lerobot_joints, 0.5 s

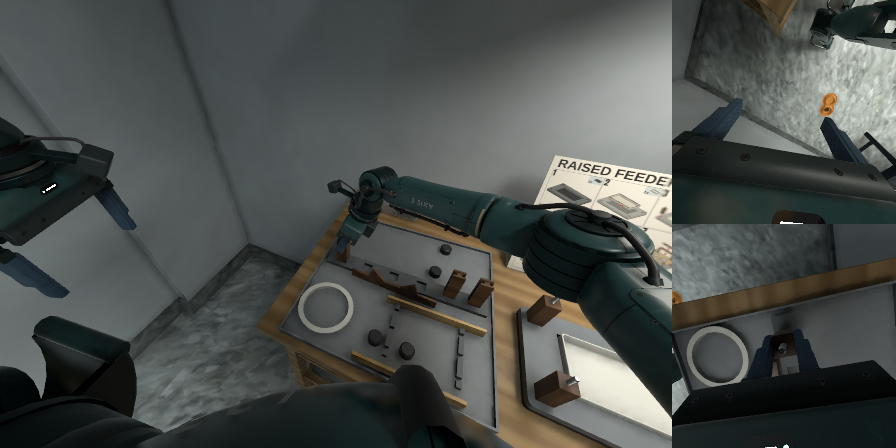R joints 82 -4 -98 53 -83 61 -27, 535 124 80, 5 33 -94, 99 -13 0, 28. L joints 117 104 -86 133 106 -115 132, 237 409 283, 1 0 -100, -98 -18 -1, 110. Torso joints 404. Base. Head 16 42. Camera 110 23 539, 72 20 -67, 27 -96 0
{"right_j1.pos": 81.9, "right_j2.pos": -4.4, "right_j3.pos": -98.3, "right_j4.pos": 53.1, "right_j5.pos": -82.9, "right_j6.pos": 61.3, "right_j7.pos": -27.2, "right_grip.pos": 25, "left_j1.pos": 116.6, "left_j2.pos": 104.2, "left_j3.pos": -86.3, "left_j4.pos": 132.8, "left_j5.pos": 106.0, "left_j6.pos": -115.5, "left_j7.pos": 132.2, "left_grip.pos": 100, "t1.pos": 404.3, "forward.pos": 0.0, "left.pos": 0.0, "turn_left.pos": 0.0, "pan.pos": 15.8, "tilt.pos": 42.0}

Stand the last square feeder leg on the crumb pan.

{"right_j1.pos": 84.9, "right_j2.pos": -2.5, "right_j3.pos": -97.1, "right_j4.pos": 56.4, "right_j5.pos": -82.0, "right_j6.pos": 63.5, "right_j7.pos": -25.7, "right_grip.pos": 0, "left_j1.pos": 116.2, "left_j2.pos": 103.6, "left_j3.pos": -86.6, "left_j4.pos": 132.1, "left_j5.pos": 105.4, "left_j6.pos": -114.9, "left_j7.pos": 131.9, "left_grip.pos": 100, "t1.pos": 404.4, "forward.pos": -0.1, "left.pos": 0.1, "turn_left.pos": 0.0, "pan.pos": 15.8, "tilt.pos": 42.0}
